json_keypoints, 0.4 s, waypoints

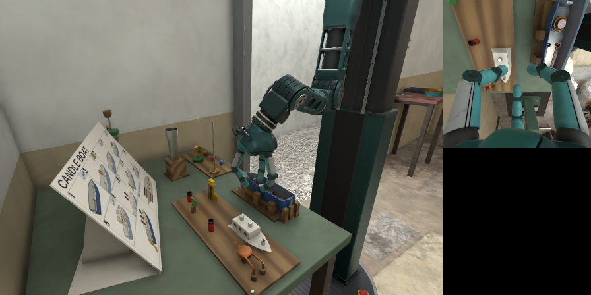R 439 39 141, 0 -1 -100, -86 52 0, 41, tips 0 -28 153, 25 14 153, -25 14 152. Base. Camera 811 435 460, -52 -77 -38, -82 57 -3
{"arm": {"points": [439.4, 40.0, 260.7, 464.9, 23.5, 140.7, 413.1, 54.7, 140.7], "thumb": [0.0, -28.3, 152.9], "index": [25.0, 14.4, 152.9], "middle": [-24.7, 14.3, 152.4]}, "base": [0.0, 0.0, 0.000]}

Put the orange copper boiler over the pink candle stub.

{"arm": {"points": [513.1, 97.7, 235.8, 538.6, 81.9, 115.6, 486.7, 113.8, 115.9], "thumb": [0.0, -28.5, 152.9], "index": [24.4, 13.7, 152.9], "middle": [-24.7, 13.9, 152.5]}, "base": [0.7, 0.0, 0.000]}
